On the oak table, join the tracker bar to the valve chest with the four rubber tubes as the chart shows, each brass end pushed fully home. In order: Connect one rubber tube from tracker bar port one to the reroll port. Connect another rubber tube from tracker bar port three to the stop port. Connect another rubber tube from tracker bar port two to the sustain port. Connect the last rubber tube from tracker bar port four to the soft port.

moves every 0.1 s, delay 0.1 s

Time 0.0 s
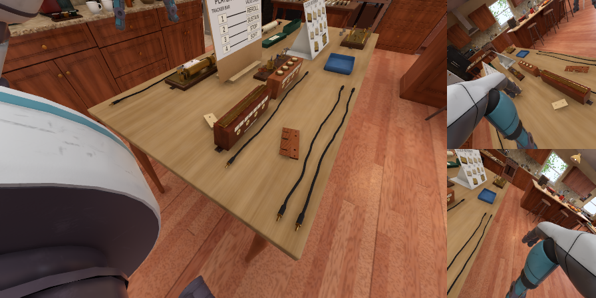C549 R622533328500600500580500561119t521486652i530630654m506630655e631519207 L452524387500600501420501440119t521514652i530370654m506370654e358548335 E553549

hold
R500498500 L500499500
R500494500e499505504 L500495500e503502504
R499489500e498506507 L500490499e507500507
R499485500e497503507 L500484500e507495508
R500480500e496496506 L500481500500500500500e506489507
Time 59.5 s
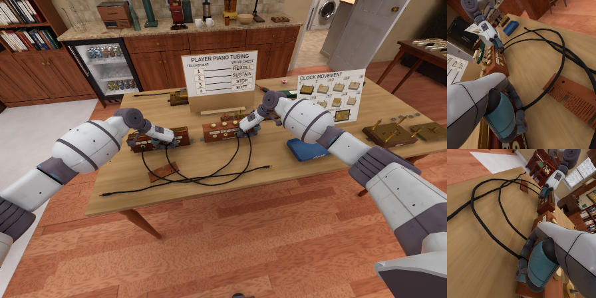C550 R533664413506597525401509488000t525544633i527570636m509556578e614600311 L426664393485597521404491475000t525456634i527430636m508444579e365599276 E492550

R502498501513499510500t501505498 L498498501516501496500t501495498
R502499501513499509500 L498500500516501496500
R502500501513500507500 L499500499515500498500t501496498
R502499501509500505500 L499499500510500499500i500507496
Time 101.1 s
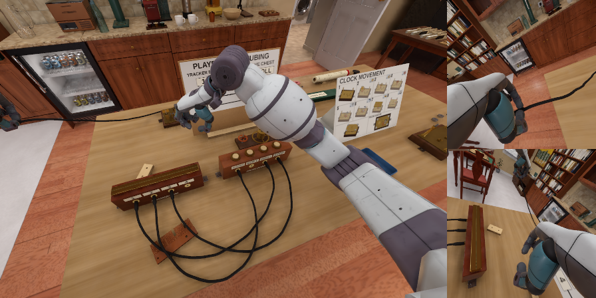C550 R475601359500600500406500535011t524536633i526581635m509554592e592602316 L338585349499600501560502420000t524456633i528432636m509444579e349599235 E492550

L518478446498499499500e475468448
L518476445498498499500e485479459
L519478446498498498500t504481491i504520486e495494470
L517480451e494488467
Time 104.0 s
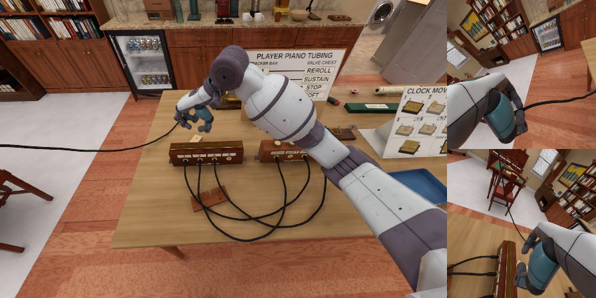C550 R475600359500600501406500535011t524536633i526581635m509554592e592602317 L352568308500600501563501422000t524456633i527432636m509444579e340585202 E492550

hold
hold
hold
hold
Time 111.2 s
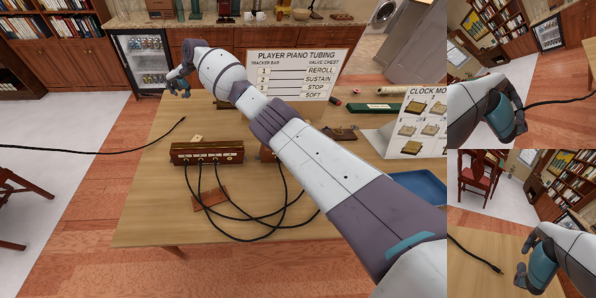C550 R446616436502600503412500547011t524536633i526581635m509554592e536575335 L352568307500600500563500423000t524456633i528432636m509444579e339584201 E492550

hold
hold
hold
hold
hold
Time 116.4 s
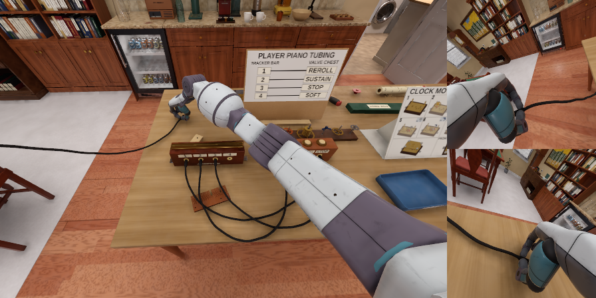C550 R443646428502600503415500552000t524545632i528569635m509556579e538591328 L352568307500600500563500422000t524456634i528432636m509444579e342592206 E492550

R507467493 L503496497500504500500e496490491
R512458487499501501500 L504494496500507500500e496490490
R515449484499501501500 L506492495500509500500e496490489
R517446482499502500500 L507492496500511500500e497492492
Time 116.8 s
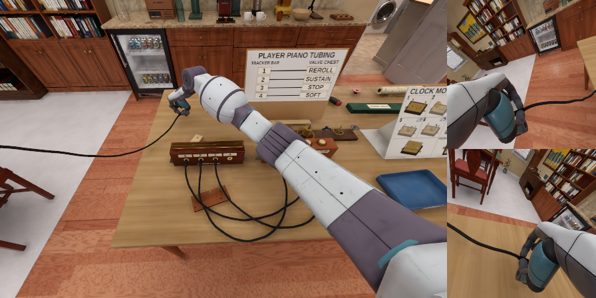C550 R445635426502600503415500553000t524545632i528569635m509556579e544591329 L353567307500600500559500419000t524456634i528432636m509444579e341589204 E492550

R517444482498502500500 L507491496500511500500
R517444481 L506492495500511499500
R517443482498501500500 L506491495500511499500
R518443482498502500500 L506492496500511499500
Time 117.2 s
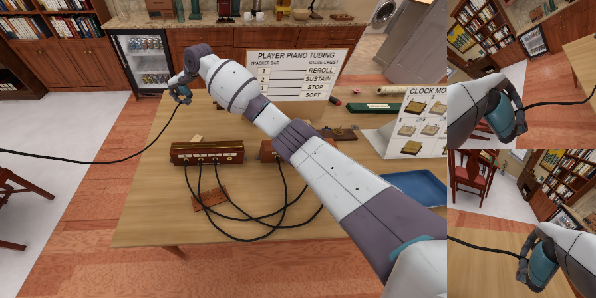C550 R452612418501600503417499555000t524545632i528569635m509556579e555589331 L356564305500600500545500411000t524457634i528432636m509444579e340587202 E492550

R517443481498502501500 L506491496500511500500
R518443481e517480508 L507492495500511500500
R519446480498501500500e518479507 L509492495500511500500
R522449478 L512492497500511499500
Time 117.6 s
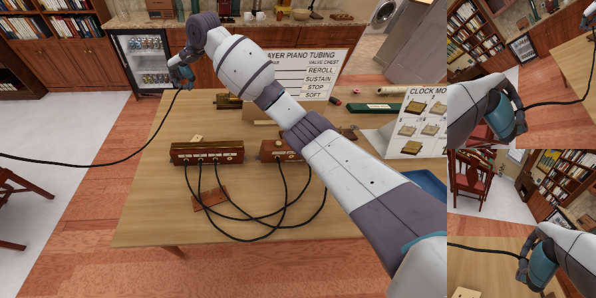C550 R460586410500600502418499557000t524545632i528569635m509556579e565580334 L359560302500600500529500404000t524457634i528432636m509444579e341587203 E492550

R528461473498501500500 L519494499500511499500
R535472468 L526496501500511500500
R542483464 L533497502500511500500
R545487461499499500500 L538496503500511500500
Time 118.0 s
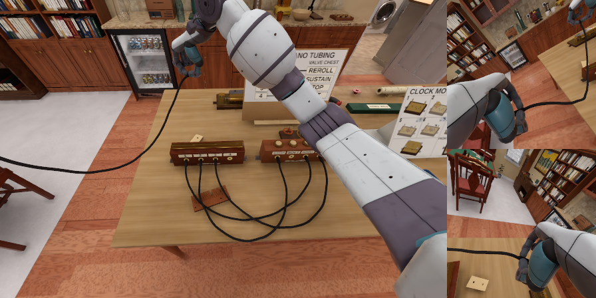C550 R471573400500600501419499559000t524545632i528569635m509556579e574579333 L366558302500600500515500401000t524457634i528432636m509444579e340586204 E492550

R546490460 L539498503500511499500
R546490459498498499500t505518491 L539498503500511499500
R546490459 L539498503500511499500
R546490459 L539498504500512499500
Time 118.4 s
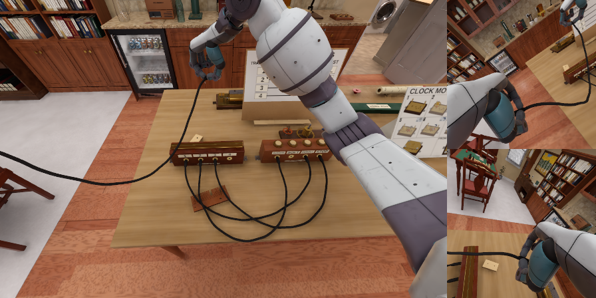C550 R489568383500600502418499558000t524545632i528569635m509556579e591583327 L381557303499600500500500400000t524457634i528432636m509444579e337581207 E492550

R547491459498499500500 L539498504500512499500
R547490460 L539498503500512499500
R546491459498498499500 L539498503500511499500
R545491460 L538498504500511499500
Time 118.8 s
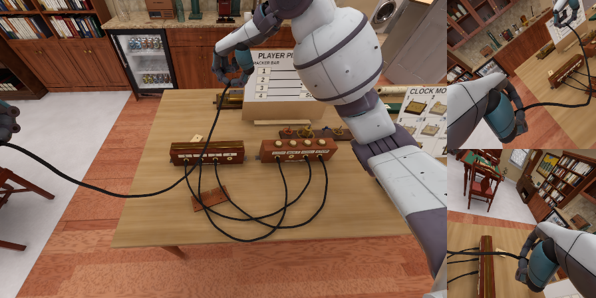C550 R510563364499600502418499557000t524545632i528569635m509556579e612584316 L399556304499600500481500402000t524457634i528432636m509444579e333567210 E492550

R539492466 L533498504500510499500e492466505
R532494473498499500500 L527499503500508498500e495472504
R526495477 L524499503500507498500
R523496480499499500500 L522501504501506498500e498482507
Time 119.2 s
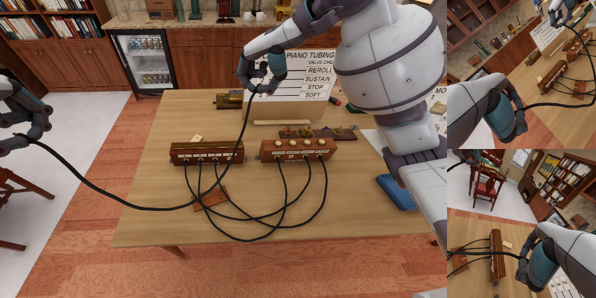C550 R523561352500600501417499555000t524545632i528569635m509556579e623584309 L411556305499600500469499405000t524457634i528432636m509444579e330555211 E492550

R521498483499498500500 L522502504501507499500e501506521
R519502487 L523504505500507499500e503523532
R517503489499498500500 L522504506500507499500e506522534
R518505489499497499500 L525507506500507499500e509526538
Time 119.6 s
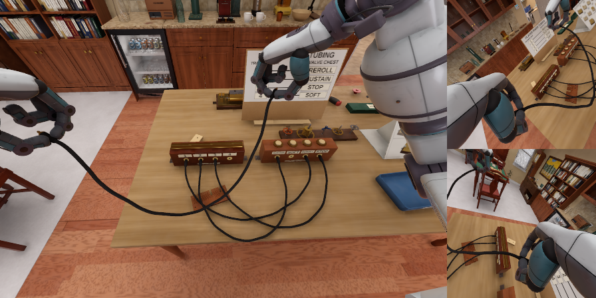C550 R533560344500600501416499554000t524545632i528569635m509556579e633583300 L421557307500600500459500409000t524457634i528432636m509444579e331556221 E492550

R523509487499495499500 L537512507500511500500
R528516487499494500500 L549518510500515500500
R530521489499492500500 L556521513500518500500
R530522490500492500500 L557522514500518500500
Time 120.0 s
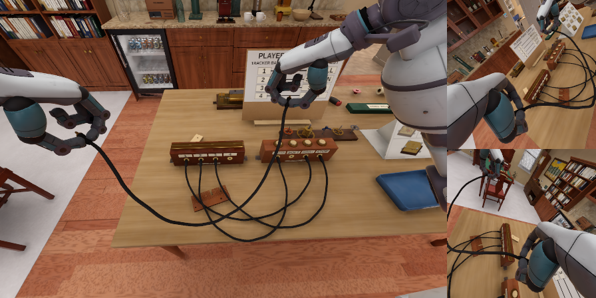C550 R541564339500600500412500548000t525545632i528569635m509556579e640584291 L435562309500600500447500415000t524457634i528432636m509444579e337567238 E492550

R529521490500492500500 L556522513500518500500
R528520488499492500500 L556523512500518500500
R528520488499492500500 L556523512500517500500
R529521489500492500500 L556523513500517499500
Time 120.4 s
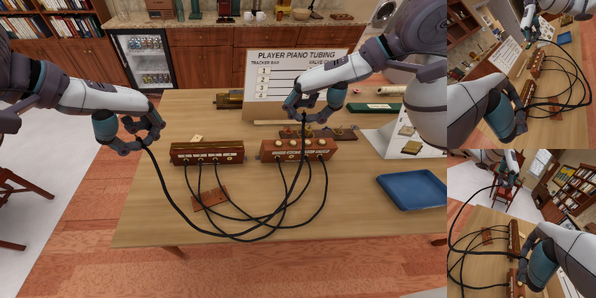C550 R553572335500600500407500538000t525545632i528569635m509556579e649587275 L458571314500600500427500432000t524457634i528432636m509444579e351580263 E492550

R529522489500492500500 L556522513500518499500
R528521489499492500500 L555522513500518499500
R528522490499492499500 L554523513501517499500t503484494i505522481
R525524492499492499500 L552526513501516499500
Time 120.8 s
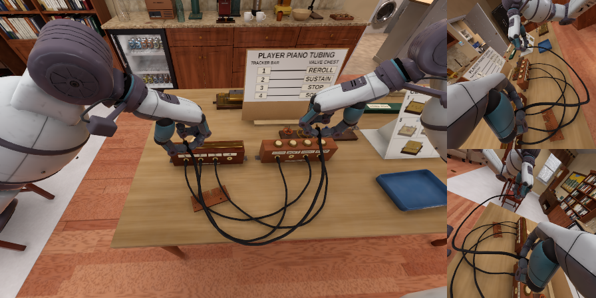C550 R565581330500600501404499527000t525545632i528569635m509556579e655589259 L481580320500600499412499452000t524457634i528432636m509444579e368589281 E492550

R519531496499492499500e497518479 L544532514500515500500
R512539501499492499500 L534540515499513500500
R503549508498493498500 L522549516499511500500
R497555512498494497500i504481487 L514555516499509500500
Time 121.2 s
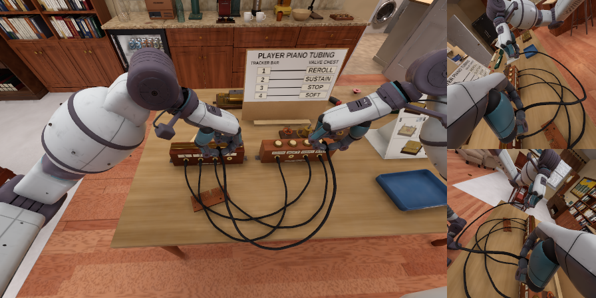C550 R573594328500600500401500516000t525545632i528569635m509556579e654597250 L499593325499600499404498472000t525457634i528432635m509444579e383597290 E492550

R495558514498494497500e489518499 L510558517499508501500
R495557514499494498500e486519501 L509558517499508501500
R495555515499495498500e486518502 L508556517499507501500
R496552515500496498500e487516503 L506553516499506501500
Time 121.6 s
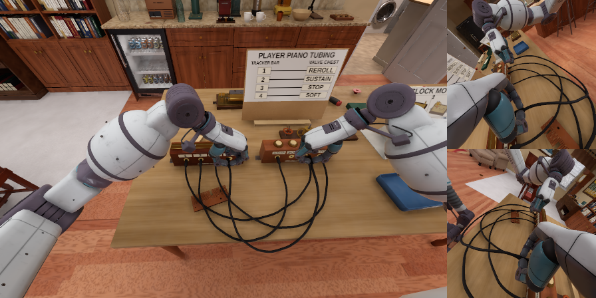C550 R572620334503600497400504506000t525545632i527569635m509556579e648605250 L506619333496600497401496487000t525457634i528432635m509444579e390607286 E492550

R497545513500497499500e489515502 L503546515
R498536511e491512501 L501537512500501500500
R499523508e493508500 L499523508
R499512505 L499512505
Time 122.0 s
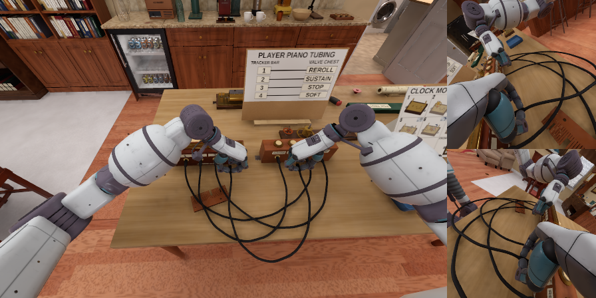C550 R571636339505600496400505502000t525545632i527569635m509556579e645609250 L507635338495600495401495491000t525457634i528432635m509444579e393611284 E492550

R500504502 L499505502
hold
hold
hold
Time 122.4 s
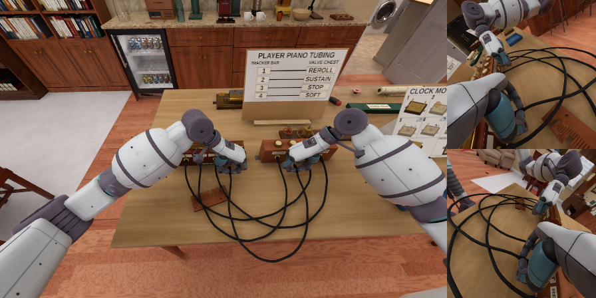C550 R571640340505600496400505502000t525545632i527569635m509556579e644611250 L507639339495600496401495491000t525457634i528432635m509444579e393612283 E492550

L500500500
hold
L500500501
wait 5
R501500509498498500500 L501501508498502500500
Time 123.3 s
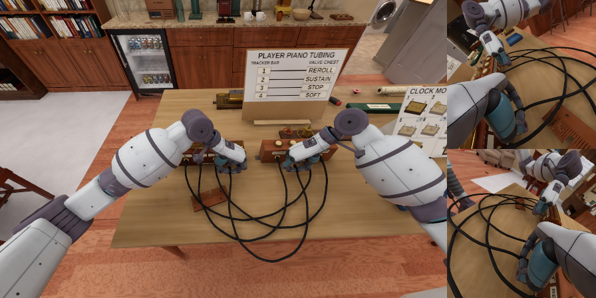C550 R571640340505600496400505502000t525545632i527569635m509556579e644611250 L507639339495600496401495491000t525457634i528432635m509444579e393612284 E492550

R502500517496497499500 L502501515496503500500
R501500518496497499500 L502501517
R500501512498499500500t504518492 L501501512
R500499506 L500499506
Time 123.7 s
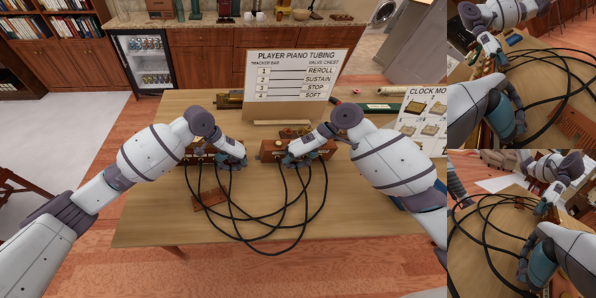C550 R571640345506600492400506498000t525545632i527569635m509556579e641610257 L508639344495600492400495494000t525457634i528432635m509444579e396611287 E492550

R500498503 L500498503
R500499503 L500499503
R499501504 L500501504
R499501504502500500500 L500501504502500500500
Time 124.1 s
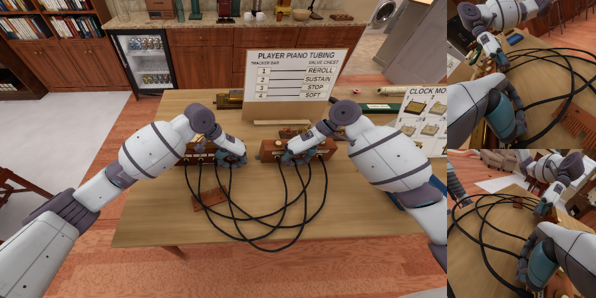C550 R571639347505600492400505499000t525545633i527569635m509556579e641611259 L508639346495600493400495494000t525457634i528432635m509444579e397611288 E492550

R500500503504500500500 L500500503503500501500
L500499501503500501500
hold
hold
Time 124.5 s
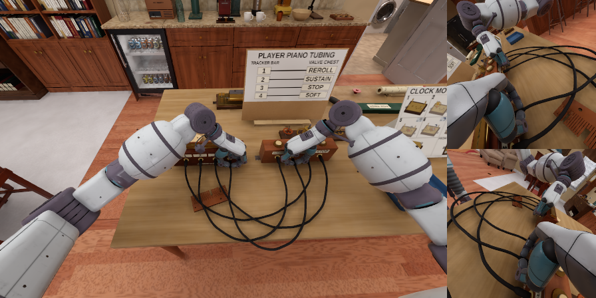C550 R571640348505600496400505499000t525545633i527569635m509556579e641611259 L508639347494600496400494494000t525457634i528432635m509444579e397610288 E492550

hold
R499499501506499497500t504516493 L500499500505500503500t502485495i505521483m500500499
R499499501512499494500t504512496i504485490m500500499 L500499500511501506500t502488496i504517487
R500498500515499495500t503509497i503488492 L500498500514501506500t501491497i503514490
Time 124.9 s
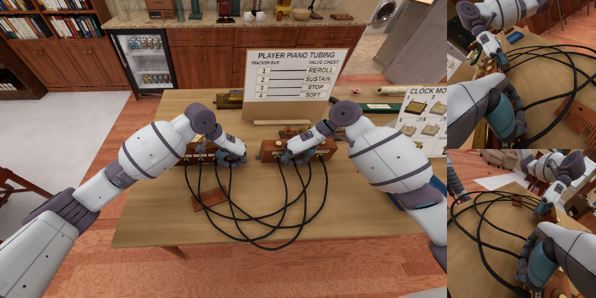C550 R571640348507600498400507499000t525545633i527569635m509556579e641611258 L508639347493600498400493494000t524457634i528432635m509444579e396610288 E492550

R500498499515499498500t503507498i503489493 L500498500515501504500t502492497i503511492
R501498500515498502500t502506498i502491494 L500498501515502500500t501493497i502510493
R500499500515498505500t501506498 L500499501515502496500t501494497i501509494
R501499500514499507500t500506497i499492495e500511468 L499500500514501494500i500508495
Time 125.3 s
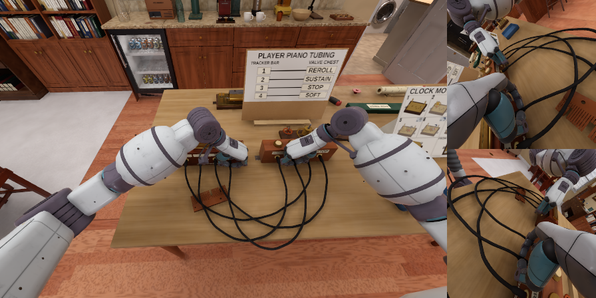C550 R571639349509597522400510498000t526544634i529569636m509556578e645611247 L508639348489597521401490494000t525458635i528432635m509444578e392611285 E492550

R501499500514499508500t501505498i501493496 L498499500515500493500i501507495
R501499501514500507500 L498499501515500494500t501494498i501507496
R501499501514500505500t501505498i501494496 L498500501514500496500
R501500501509500503500 L499500501509500498500i501507496
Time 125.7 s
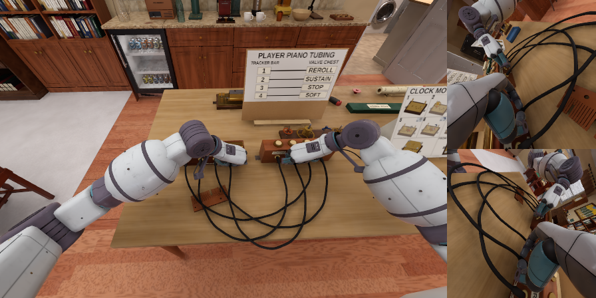C550 R571639350500593538400501499000t525543634i528570636m509556578e644615237 L508638349496592538400499493000t524459634i527432635m509444578e388614278 E492550

hold
Ri501494497 Li501506496
hold
Rt500507497i501492496m500500501 Lt501493497i502508495m500500501
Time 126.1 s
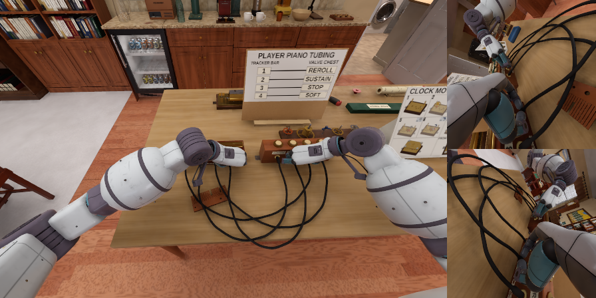C550 R571638350498589545400498498000t526543634i527570635m509556578e643616232 L508638349498589546400501493000t524459634i527432635m509444578e386615275 E492550

R500499502498501496500t501513494i503487493m500499503 L500500501497500503500t502486494i503514492m500500503
R499499502495501491500t502520489i504481488 L501500502494500508500t502479489i504519487m500500502
R499499503496500486500t502521488i504480487m500500501 L502500503495500514500t503479489i505520487
R499501503498500484500i503480486m500500499 L502501503497500517500t503478488i505521486m500500499
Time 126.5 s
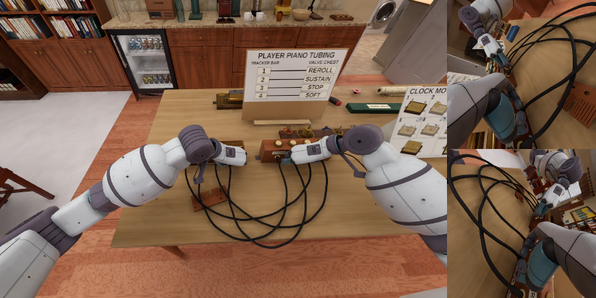C550 R571638351503590543400504499000t526543634i529569636m509555581e644614236 L508638349494590542400496494000t524458635i527432635m509444580e388614278 E492550

R499500503500500488500 L501500503499500512500
R500500504500501496500i504480487m500500498 L500500503499499504500m500500499
R501499505500501507500 L498500504500499493500
R502499505499500516500e493512485 L497500504500500485500
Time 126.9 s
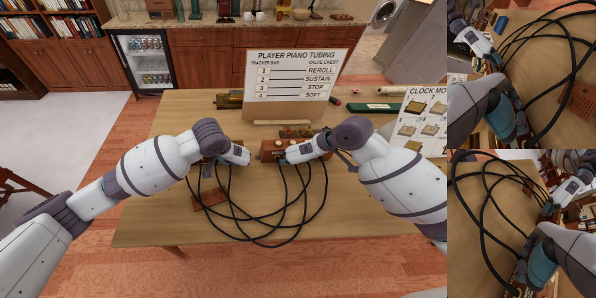C550 R571638351517589542402519499000t525543634i527570636m509555579e646611243 L508638350480589541402481494000t525458635i527432635m509444579e394611286 E492550

R503500505499500520500e490516481 L496500505501500480500
R503500505499500519500e489516483 L496501505501500480500
R503500505500500512500 L497501505501500487500
R501501506500500504500 L498501506500500496500
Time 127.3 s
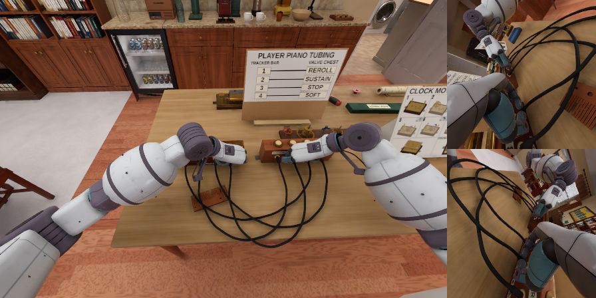C550 R571638352495591541400496498000t526543634i527570636m509555578e643616236 L508637350501591541400504494000t525459635i527432635m509444579e386615276 E492550

R500501506500501493500 L500501507500500507500
R500501507500501485500 L501502507499499515500
R499501507501500480500 L501502507499499520500
R500501507501500481500 L500501507499500520500t501477487i504519487m500500499
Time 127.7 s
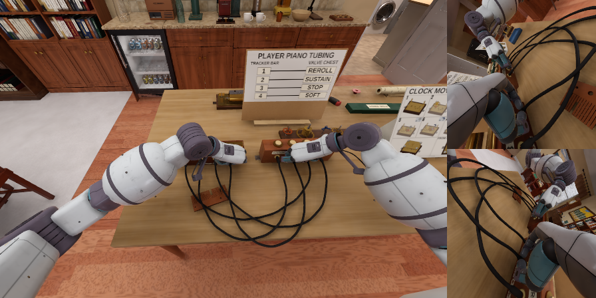C550 R571638352501591541400502498000t527543635i528569635m509555578e644614239 L508638351496591541400499494000t526459635i528433635m509444579e388614279 E492550

R501500507501501488500 L499501507499500513500
R502500507500501496500 L498501507499499504500
R503499507499501507500 L497500507500499493500i503519489
R503499508499500515500e494511487 L496500507500499485500
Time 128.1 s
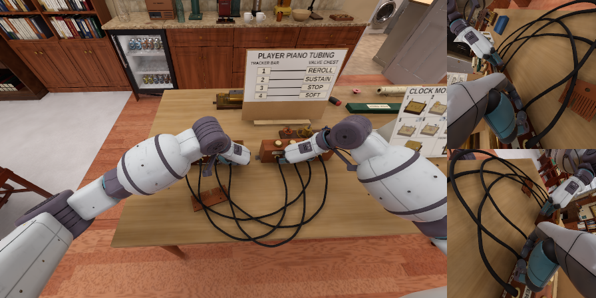C550 R571638352516589542402519498000t527543635i528569635m509555578e646611244 L508638351481589540402482494000t526459635i528432635m509445578e393611286 E492550

R504500508499500520500 L496500507500500481500
R504500508500501518500 L496501507501500482500
R502501507500501505500 L498501507501500495500
R501501507500501491500 L499502507500500508500
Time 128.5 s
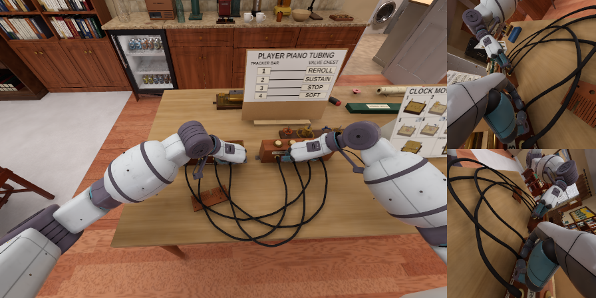C550 R571638353496591541400496498000t528543635i528569635m509555578e643615238 L508637352500591541400503494000t526458635i528432636m509445578e387615277 E492550

R501501508500500489500t500522487i504481489 L500501506499500510500
L500501506499499505500
R502500507
hold
